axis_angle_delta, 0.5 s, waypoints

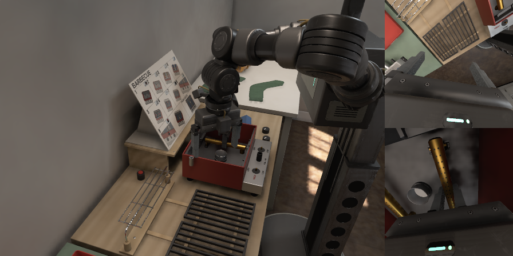R 411 -54 65, 0 0 -100, -21 -98 0, 21. L 450 389 359, 0 0 -100, -87 -50 0, 110. Base. Camera 446 1085 859, 8 -84 -53, -99 -11 2

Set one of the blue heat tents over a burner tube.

right position: 0.0 0.0 -0.1; rotation: 0.55 0.09 0.83 0.4; gripper: 3.6
left position: 0.1 0.0 0.0
base: 0.0 0.0 0.0
